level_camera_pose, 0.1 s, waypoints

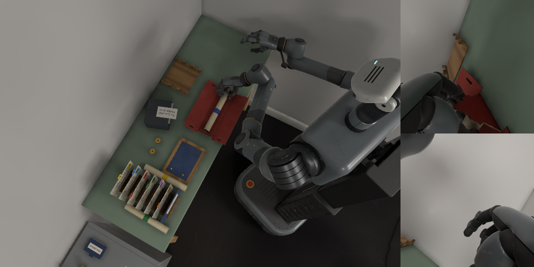R 208 1328 845, -73 65 22, -63 -76 18, 44, tips 17 5 121, 27 88 122, 6 44 75, -13 41 66. L 107 1439 645, -26 86 -44, 88 3 -47, 21, tips 17 -28 124, 25 -67 125, 6 -65 124, -14 -43 57. Base. Camera 2267, -1 95 30, 100 1 0
R552832461427565522437424518044t500500500i500500500m500500500r500500500 L527860411474586456588503453021t500500500i500500500m500500500r500500500 B500500500

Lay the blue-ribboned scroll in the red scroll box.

R552832461427565522437424518045t500501499 L527860411474586456588502453006t501489498i499507498m500503499
